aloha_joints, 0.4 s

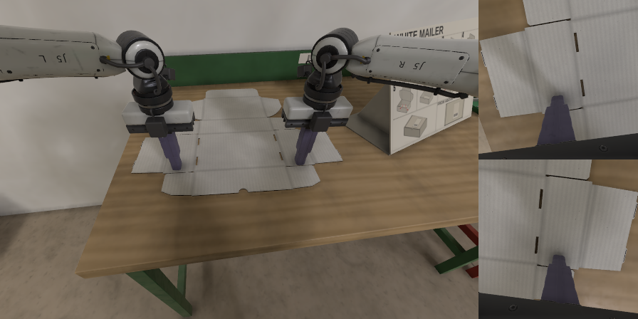R joints 103 31 -103 85 -79 85 -131, 521 -159 15, 1 1 -100, 5 -100 -1, 0. L joints 111 31 -114 90 -72 78 -123, 503 160 15, 1 0 -100, 6 -100 0, 0. Torso joints 212. Base. Head 0 45. Camera 150 0 383, 71 0 -71, 0 -100 0
[1.943, 0.543, -1.988, 1.574, -1.257, 1.354, -2.152, 0.00, 1.798, 0.544, -1.792, 1.484, -1.375, 1.475, -2.285, 0.00, 0.212, 0.000, 0.000, 0.000, 0.000, 0.787]

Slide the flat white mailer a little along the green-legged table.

[1.969, 0.598, -1.990, 1.723, -1.270, 1.350, -2.103, 0.00, 1.838, 0.621, -1.822, 1.692, -1.366, 1.456, -2.130, 0.00, 0.211, 0.000, 0.000, 0.000, -0.002, 0.785]
